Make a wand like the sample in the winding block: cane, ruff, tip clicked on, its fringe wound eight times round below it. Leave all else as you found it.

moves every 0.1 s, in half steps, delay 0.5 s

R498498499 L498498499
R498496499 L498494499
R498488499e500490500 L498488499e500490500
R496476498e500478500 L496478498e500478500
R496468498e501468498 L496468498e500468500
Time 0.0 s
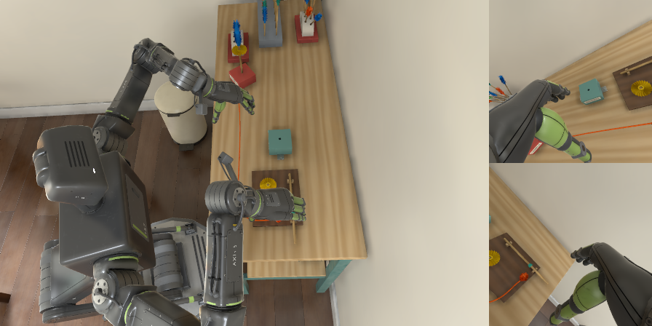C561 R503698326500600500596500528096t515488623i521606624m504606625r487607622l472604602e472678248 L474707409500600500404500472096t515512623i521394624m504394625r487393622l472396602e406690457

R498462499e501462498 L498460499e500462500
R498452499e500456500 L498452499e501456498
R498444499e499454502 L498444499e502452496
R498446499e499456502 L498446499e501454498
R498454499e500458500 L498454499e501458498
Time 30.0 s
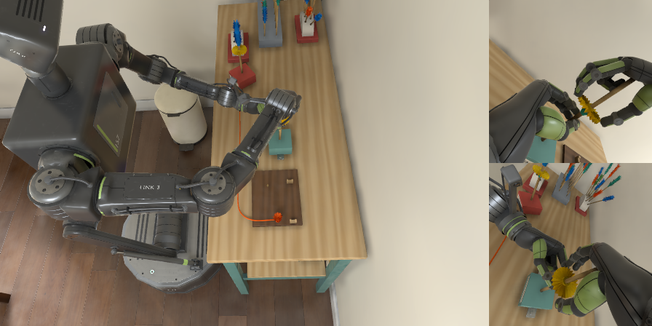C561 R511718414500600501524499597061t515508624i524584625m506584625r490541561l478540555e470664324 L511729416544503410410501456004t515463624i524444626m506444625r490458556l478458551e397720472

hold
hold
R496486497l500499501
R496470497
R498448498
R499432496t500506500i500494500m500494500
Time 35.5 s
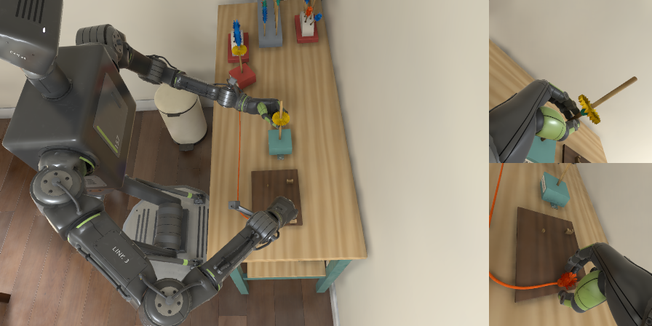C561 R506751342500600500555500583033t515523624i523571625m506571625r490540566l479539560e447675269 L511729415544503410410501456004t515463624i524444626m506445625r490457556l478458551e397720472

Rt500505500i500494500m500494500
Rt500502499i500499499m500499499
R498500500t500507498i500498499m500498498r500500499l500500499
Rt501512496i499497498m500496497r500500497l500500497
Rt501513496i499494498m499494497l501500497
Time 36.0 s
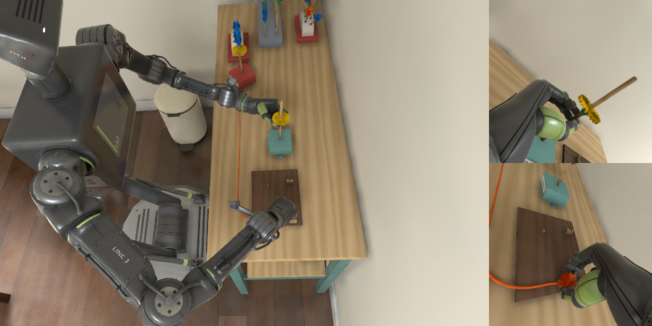C561 R506751342500600500555500583020t515529625i523564626m506563626r490540566l479539560e447675269 L511729415544503410410501456004t515463624i524444626m506445625r490457556l478458551e397720472

Rm499494498r500500497
Rr500500497l501501497
hold
Rr499500497
Rr499500497l500500498
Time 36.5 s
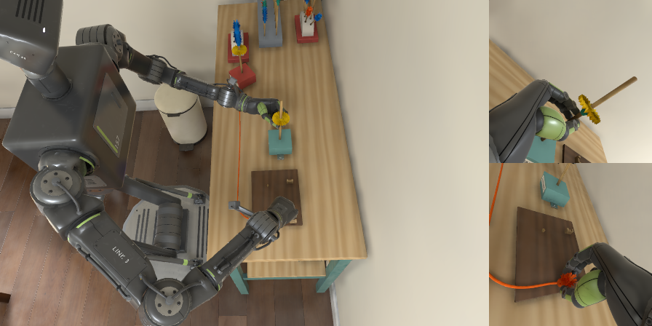C561 R506751342500600500555500583017t515530624i524563626m507562625r490540565l479539559e447675269 L511729415544503410410501456004t515463624i524444626m506445625r490457556l478458551e397720472

hold
Rr500501497l500500498 Lt502491497m500504498
R498496502
R498490502
R500480502t500511497r500501499l500501499
R499462506500498500500
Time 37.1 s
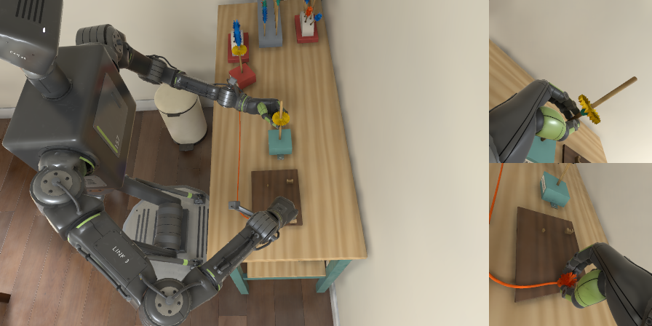C561 R506751342500600500555500583016t515531624i524563625m506561625r490540560l479540554e447675269 L511729415544503410410501456004t515463624i524444626m506445625r490457556l478458551e397720472

R499446514e510472500
R501430527500496500500i499493498r500501499l500501499
R501418537500494500500
R500410549500492500500
R501408555500492500500
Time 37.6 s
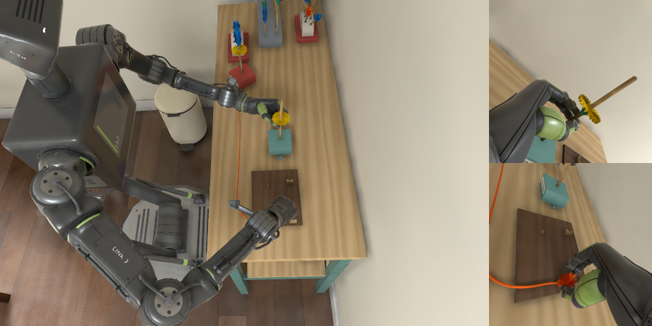C561 R506750342500600500555500583016t515531624i524563625m506561625r490541557l479540552e447674268 L511729415544503410410501456003t516463624i524444626m507444625r490457556l478458551e397720472

R503406556500492500500
R502406558500490500500e532460535
R504410562500490500500e534456542
R503418566500490500500
R503428574500488500500 L498498500
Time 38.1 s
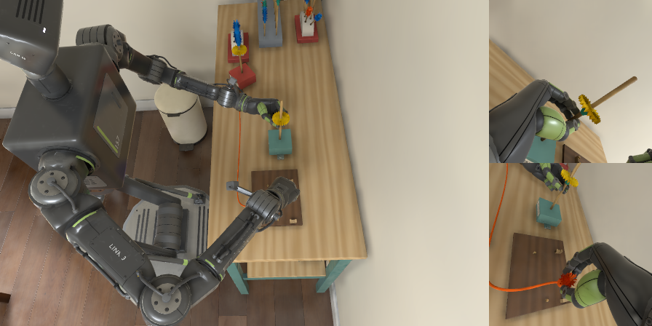C561 R506733349500600500552500585016t515531624i524562625m506561625r490542556l478542551e450666270 L511729415544503410410501456003t516463624i524444626m507444625r490457556l478458551e397720472

R506432581500486500500
R509440588500484500500
R507446593500484500500e533474588
R505452593500484498500e527476589
R504458589502486498500e521482588
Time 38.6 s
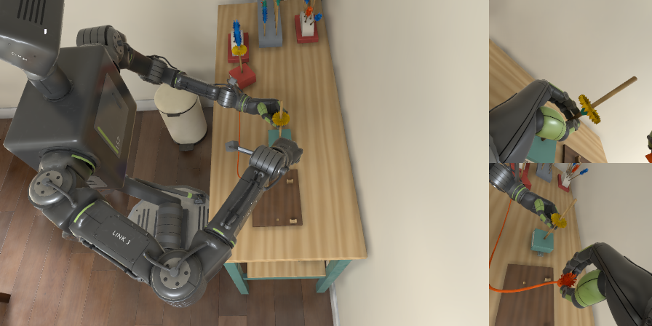C561 R508708365500600500544500590016t515531624i524562625m506561625r490542556l478542551e459655280 L511729415544503410410501456003t516463624i524444626m507444625r490457556l478458551e397721472

R503472582502490500500
R501482574500492498500
R498496561500496498500
R499504547
R497506532
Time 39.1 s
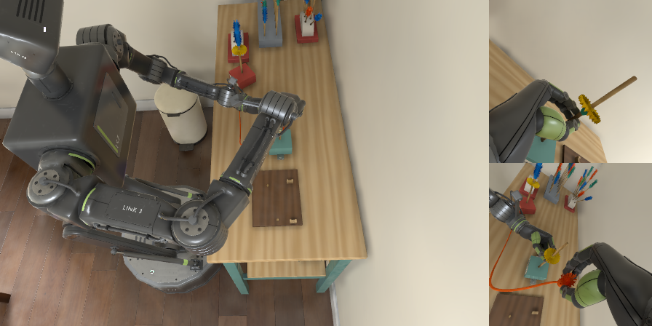C561 R510690392500600500529500596016t515531624i524562625m506561625r490542556l478542551e468648302 L511729416544503410410501456003t516463624i524444626m507444625r490457556l478458551e397720472

R498502520
R498500508
hold
hold
hold
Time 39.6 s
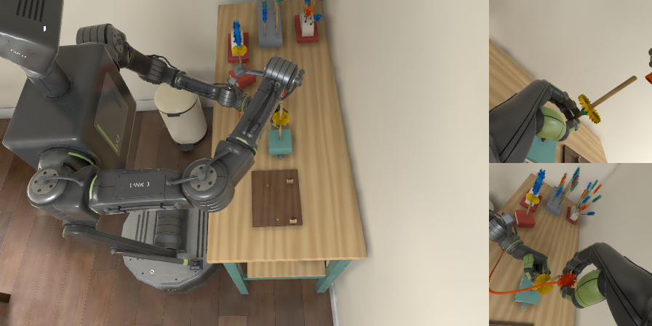C561 R510687411500600500523500597016t515531624i524562625m506561625r490542556l478542551e470647321 L511729416544503410410501456003t516463624i524444626m507444625r490457556l478458551e397720472

hold
R497498495 Lt500492497
R497498493
hold
hold
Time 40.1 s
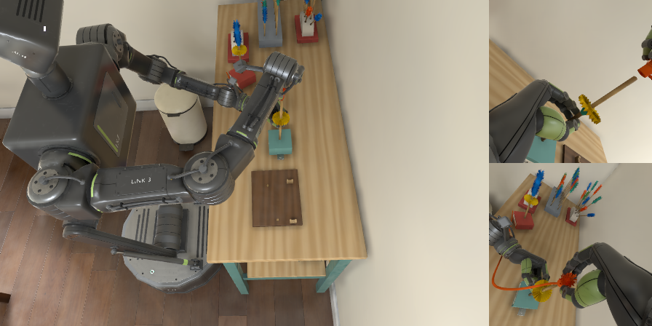C561 R510688414500600500523500597016t515531624i524562625m506561625r490542556l478542551e470647324 L511729415544503410410501456003t516463624i524444626m507444625r490457556l478458551e397720472

hold
hold
R498500500
R500504500
R500506498
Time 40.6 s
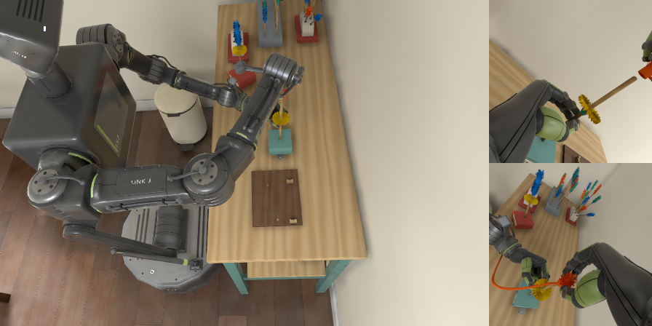C561 R511688413500600500524500597016t515531624i524562625m506561625r490542556l478542551e470648323 L511729415544503410410501456004t515463624i524444626m507445625r490457556l478458551e397720472

R498504498
R498508498
R496510497
R496506497
hold
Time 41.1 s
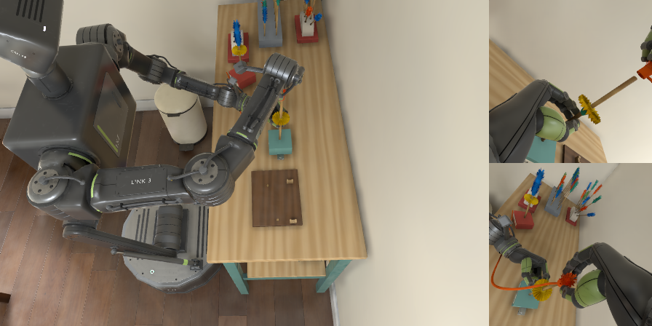C561 R511689414500600500523500597016t515531624i524562625m506561625r490542556l478542551e470648324 L511729416544503410410501456004t515463624i524444626m507445625r490457556l478458551e397720472

hold
R496502497
R496504497t502518495i498489497m500491496r500500501l501500501
R498508498t503528489i497484494m500486493
R498510498t503530488m500486493
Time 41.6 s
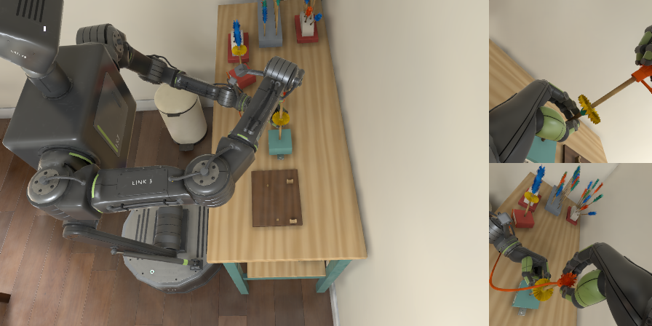C561 R511691414500600500524500597016t515531624i524562625m506561625r490542556l478542551e470649324 L511729415544503410410501456004t515463624i524444626m507445625r490457556l478458551e397720472

R496512497i498484494r499501499 Lt503492498
R496514497
R496514497e501502504
R498516498
R498516498
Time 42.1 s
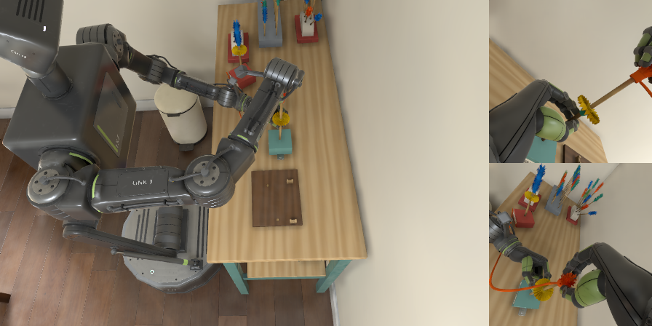C561 R511692414500600500524500597015t515531624i523562625m506560625r490542557l479542551e470650324 L511730416544503410410501456004t514463624i524444626m507445625r490457556l478458551e397720472

R496518497
hold
R497514495
R499508496
R498500498
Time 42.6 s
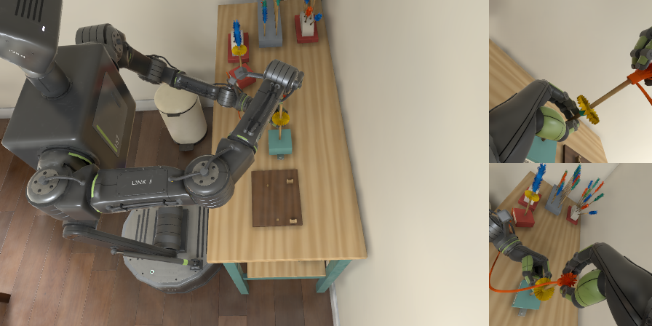C561 R511693414501600501524499597014t515531624i524561625m507560624r490543556l478542551e470650324 L511729416544503410410501456004t514463624i524444626m507444625r490457556l478458551e397720472

R496496499
R496494499
R496492497
Rt504530488i497484494m499487495l500500499 Lt503491497i499504498
hold
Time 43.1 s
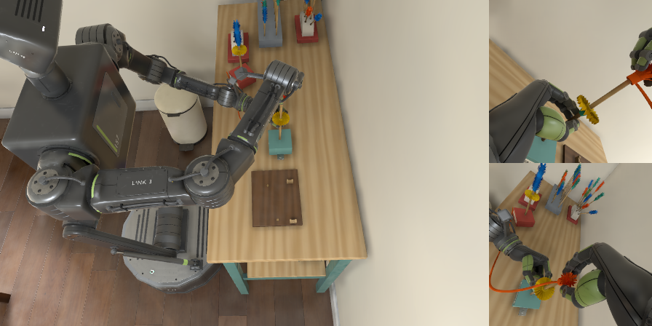C561 R511694414500600500524500597014t515531624i524561625m507560624r490543556l478542551e470650324 L511729416544503410410501456004t515463624i524444626m507445625r490457556l478458551e397720472

hold
R500498500494500507500t504532486i497483493m498486493
R500498502492500511500
R500500502494500507500t504533486i496482493
R498502500
R499504496
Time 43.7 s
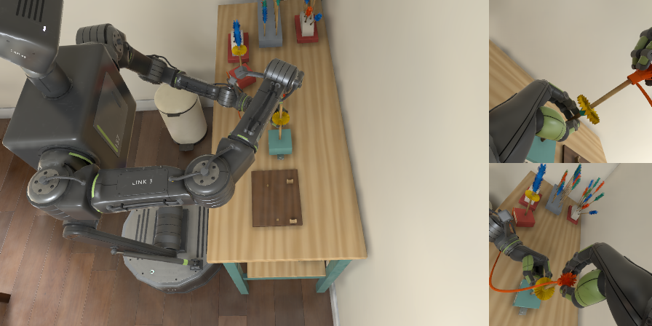C561 R511693414500600500524500597015t515531624i524561625m507560625r490543556l478542551e470650324 L511729415544503410410501456003t515463624i524444625m507445625r490457556l478458551e397720472

R499506496
R499508496
R496512497
R496514497
hold
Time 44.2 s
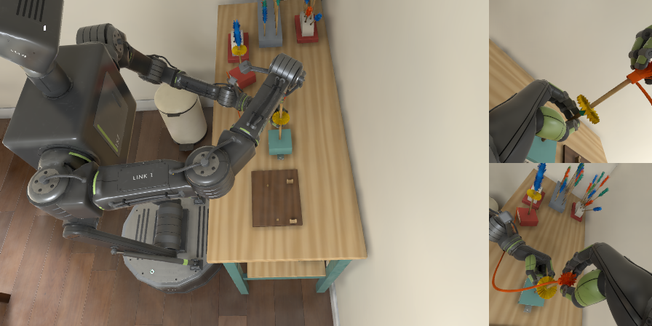C561 R511693414495600496523505597013t515532624i524562625m506559624r490543556l478542550e470649328 L511729416544503410410501456003t516463624i524444625m507445625r490457556l478458551e397720472

R499514496
hold
hold
hold
R498516500493500503500t505535483i497479491m500487494
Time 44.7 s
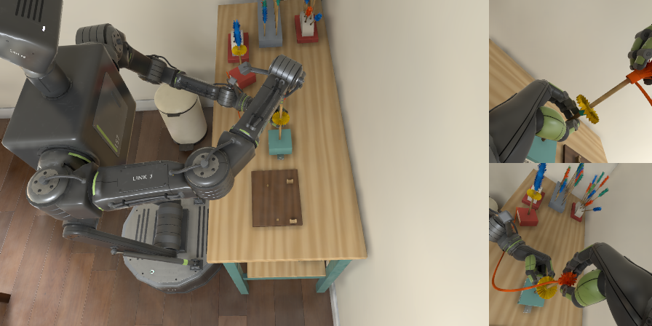C561 R511694414495600496524505597013t515532624i523562625m505559624r490543556l478542550e470650328 L511729416544503410410501456003t515463624i524444625m507444625r490457556l478458551e397720472

R498516500489500502500t505536483i497478491m500486494
R496518499492498500500
R496518497i496478490
R499516496498500502500
R497516495
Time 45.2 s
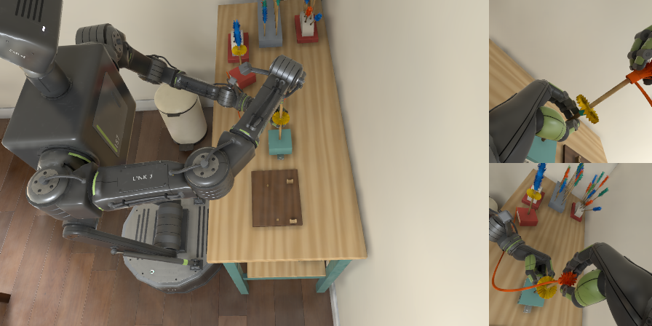C561 R511694414495600496524505597013t515532624i523562625m505558624r490543556l478542550e470650328 L511729416544503410410501456003t516463624i524444625m507444625r490457556l478458551e397720472

R496516497
R496516497
Rt507536482m499488494
hold
Rt507527486i494483494m499490495 Lt500491498i499502500
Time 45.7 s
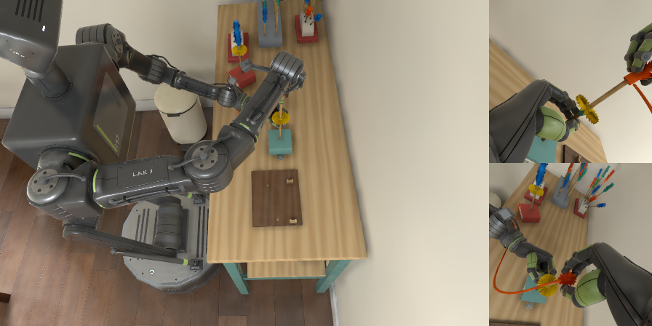C561 R511695415494599491523510597011t515532624i527560625m506558624r490543556l478542550e470649332 L511729416544503410410501456003t516463624i524444625m507444625r490457556l478458551e397720472

Rt504518491i496490497m499490495 Li500502500m499501500
R495496497t504520489i496488496m499488494
Ri498487494 L502500502500498500500
Rt505522488i498485494m499487494 L502500502t500490497
hold
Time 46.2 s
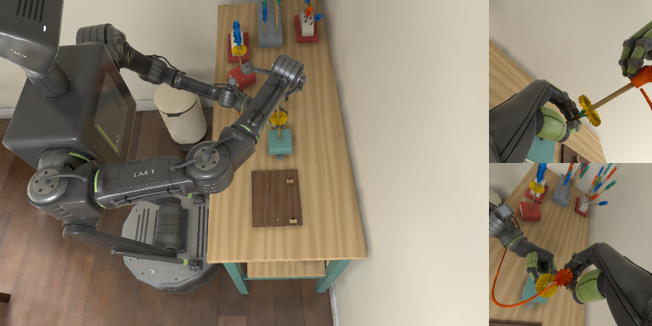C561 R511697415493599491523511597000t515549618i524552622m506553622r490543556l478542550e470651332 L511729415544503410410501456003t517465624i523447624m507447624r490457556l478458551e397720472

Rt504523487m498486493
Rm498485493
Rt504524486i495486493m498485492
hold
Lt500489496
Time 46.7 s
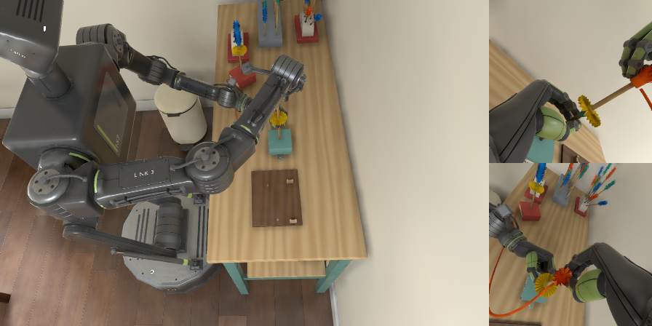C561 R512697414494599491523510597000t516549619i525552624m507552623r490543556l478542550e470651332 L511729415544502410410501456003t516465625i524448625m506446624r490457556l478458551e396720471

Ri493488495m499488493
Rt502515491m499493497 Lt499489496
Rt502513492i494490495m500495498l500500501 Lm501500500
R499498496t500498500i498500499m500507502r500498502l501499503
R503498496t499484505i500505501m500515504r500499503
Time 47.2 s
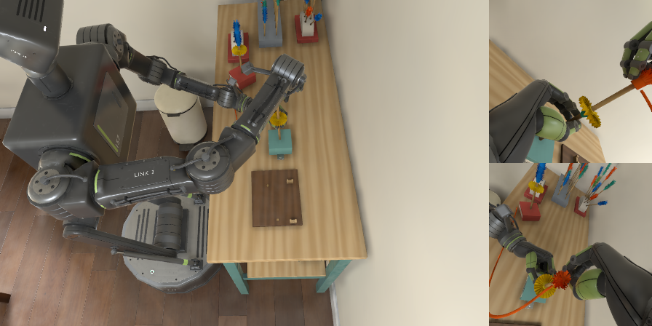C561 R511697415494599491523510597000t517557617i526548623m505545620r490543556l478542550e470651332 L511729414544502410410501456004t516466625i524448624m506447624r490457556l478458551e396720471

Rt499464507i502522503m499530506r500499506l500499505 Lt500489497
R498492498t498468508i503512504m500520507r500499505l500499504
R496482497t498453508i503521504m499530508
R496466497502500498500t498481502i500505500m501509502r500500502 Li499502499m499503499
R497448495505500497500t500484500i498517499m501516501r500500502l501500502
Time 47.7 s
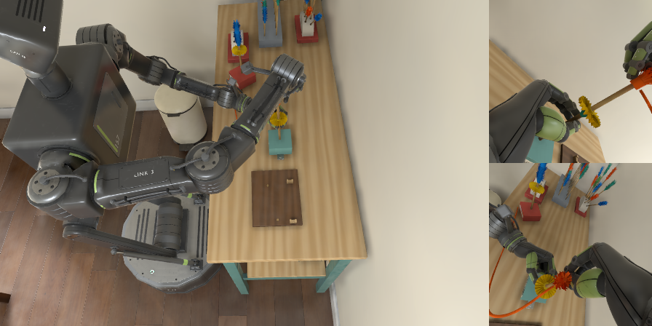C561 R511697415494599491523511597000t516558616i524550623m505542618r490542557l478541552e470651332 L511729414544502410410501456003t515465624i524448625m507446624r490457556l478458551e397720471

R495440495507500495500t500494500i498513498m501511500e498468481
R493446496509500494500i497511498r500500502 Lt501493498
R493462496507500493500i499502499l500500501
R496480497
Rt501501501i500499500m501499501r500499501l500499501
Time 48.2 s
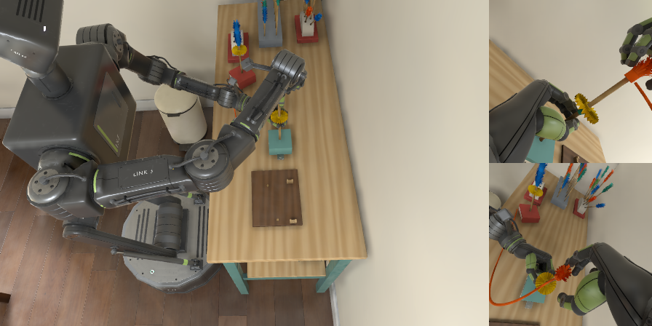C561 R512694415494599491523510597038t514518624i527570627m504571625r490541563l478540557e469649332 L511729415544502410410501456001t515462624i524447625m507446625r490457556l478458551e397720471

Rt501501501i499499500
hold
R496498497502500500500l501500500
R495500493506498501500
R494500489510496500500
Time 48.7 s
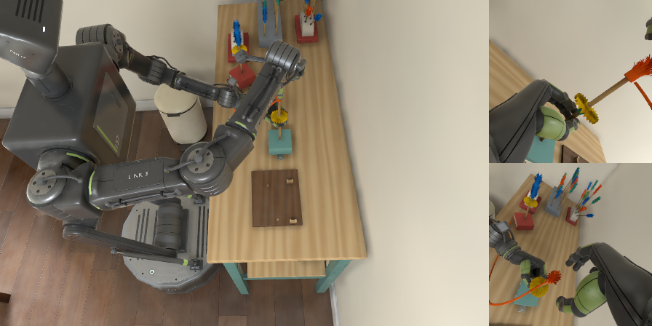C561 R511683414499600497523503597056t514511624i524582626m505582625r490541565l478540559e470643328 L511729415544502410410501456000t515462624i523447625m506446625r490457556l478458551e397720471

R491502482516492501500
R486504477520490500500
R485506472526488501500
R484508470530486502500
R484508468532486503500 Lt499494498i499503499m500504498
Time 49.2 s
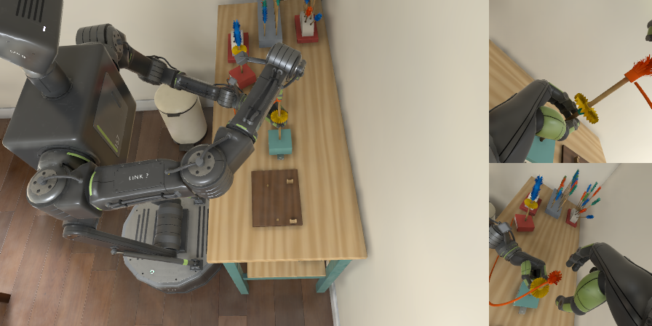C561 R511683414498600500522501597054t515512625i523581625m506581626r490540566l479539559e470644326 L511729415544502410410501456000t516462624i523447625m506446625r490457556l478458551e397720471

R484508468532486503500
R486510469530486502500
R486510471530484502500
R483514472530484502500
R482518476530486502500e480560479
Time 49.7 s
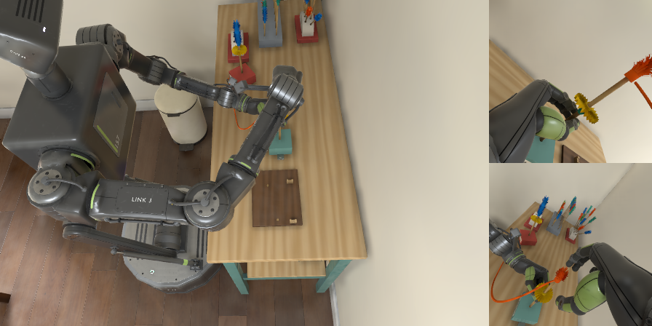C561 R507685408496597523512478597054t515512625i523581625m506581626r490540566l479539559e470655312 L511729415544502410410501456000t516462624i523447625m506446625r490457556l478458551e397720471

R484524478530486502500e478560487
R484528480530486502500e476564497
R483532482532486503500e474564505
R481534484530484502500
R481534484530484502500
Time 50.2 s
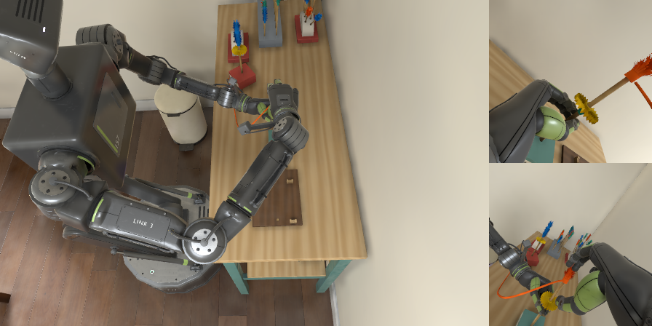C561 R504687402490588547500453588054t515512625i523581625m506581626r490540566l479539559e465672301 L511729415544502410410501456000t515462624i523447624m506447624r490457556l478458551e397720471

R482534488530486502500
R480534496528488502500
R480532508524488501500
R479530522520490500500
R481528533516492501500
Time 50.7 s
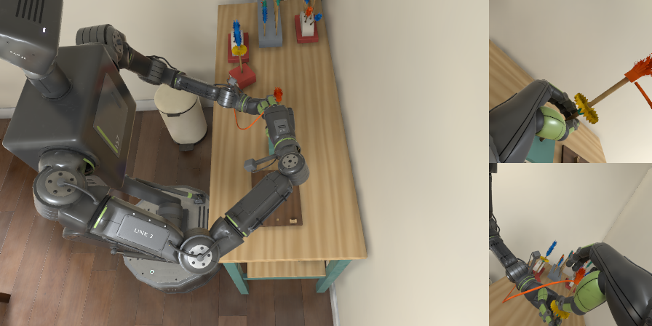C561 R499695397479568570490427568054t515512625i523581625m506581626r490540566l479539559e458689300 L511729415544503410410501456000t515462624i523447624m506447624r490457556l478458551e397720471

R482524537512494500500
R483518533508496500500
R487512524504498501500
R493506515502498500500
R497502505
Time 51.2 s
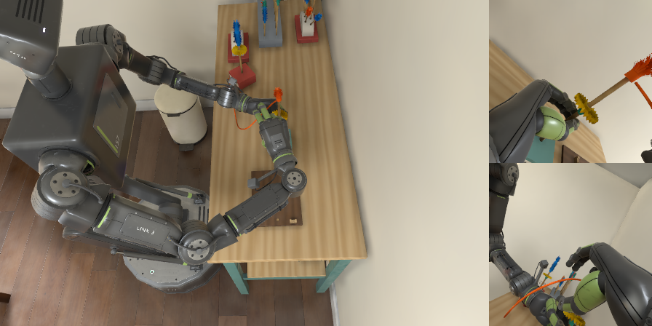C561 R494704399470549582485413547054t515512625i523581625m506581626r490540566l479539559e453700308 L511729415545503410410501456000t515462624i523447624m506447624r490457556l478458551e397720471

hold
Rt500502500i500498500m500497500
Rt500505500i500495500m500494500
hold
Rt500505500i500495500m500494500
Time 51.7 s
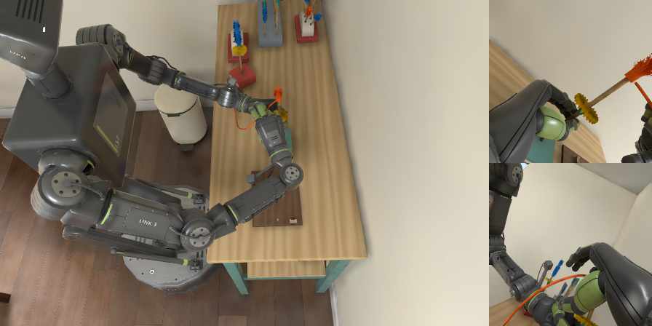C561 R491708406467544584484410541054t515512625i523581625m506581626r490540566l479539559e452703317 L511729415544502410410501456000t515462624i523447624m506447624r490457556l478458551e397721471

Rt500504500i500495500m500494500
Rt500504500i500495500m500494500
Rt500504500i500495500m500494500
Rt500504500i500495500m500494500
Rt500505500i500495500m500494500
Rt500505500i500495500m500494500
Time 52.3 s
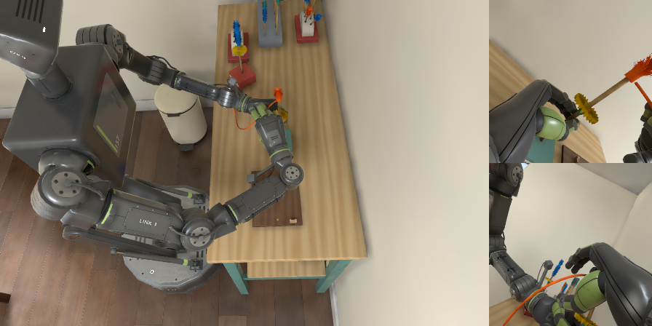C561 R491708406467544584484410541045t515517625i523577625m506576626r490540566l479539559e452703317 L511729415544502410410501456000t515462624i523447624m506447624r490457556l478458551e397721471

Rt500505500i500495500m500494500
Rt500505500i500495500m500494500
Rt500505500i500494500m500494500
Rt500505500i500494500m500494500
Rt500506500i500494500m500494500
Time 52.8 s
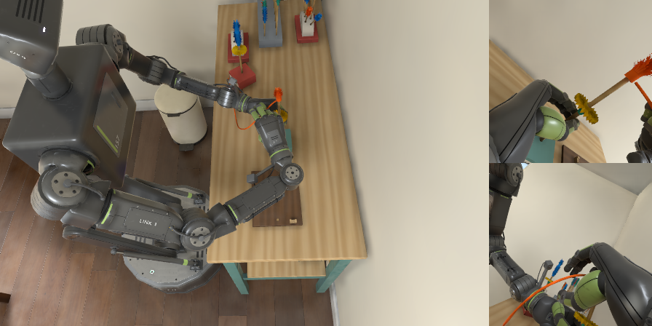C561 R491708406467544584484410541029t515523625i523568626m506565626r490540566l479539559e452703317 L511729415544502410410501456000t515462624i523447624m506447624r490457556l478458551e397721471

Rt499506500i500494500m500494500
Rt499506500i500494500m500496499
Rt500506500i500494500
Rt500506499
Rt500506499
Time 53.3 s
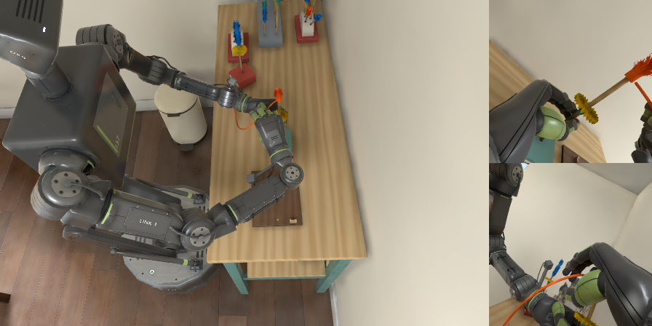C561 R491708406467544584484410541013t516530625i523560626m506556626r490540566l479539559e452703317 L511729415544502410410501456000t515462624i523447624m506447624r490457556l478458551e397721471

Rt500505498i499496498m500498499
Rt501509497i499495498m499495498r500500498l500500498
Rt501505499i499497499m500497499r500500497l501500497
Rt500503499i500498499m500498499
Rr500500497l501500497
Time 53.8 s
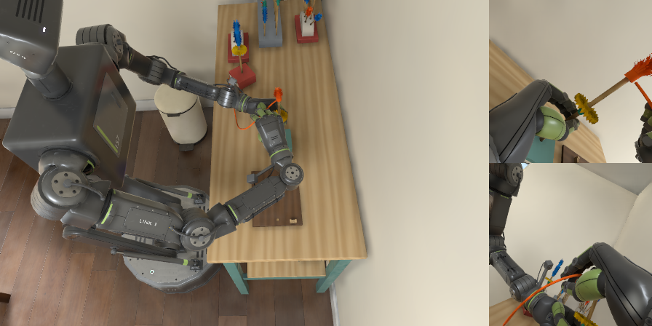C561 R491708406467544584484410541000t515538625i524553626m506550625r490540566l479539559e452703317 L511729415544502410410501456000t515462624i523447624m506447624r490457556l478458551e397721471

Rl500501498
R498498502r500501498
hold
hold
hold
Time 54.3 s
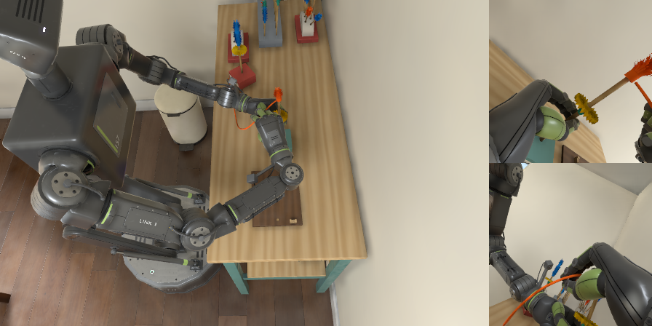C561 R491708406467544584484410541000t515541624i524550625m507550625r490540563l479539557e452703317 L511729415544502410410501456000t515462624i523447624m506447624r490457556l478458551e397721471

R492498488 Lt499493498i500504498m500505497
R486498477e494504470 Lt500487496i499507497m499507496
R482498459500502500500 Lt500486495
R477496442500506500500 Lt500485495
R474496427502508500500t501506498i499497499m499496499 Lm500507497
R472496417502508500500t501513496i498494498m499493497r500501499 Li499506498
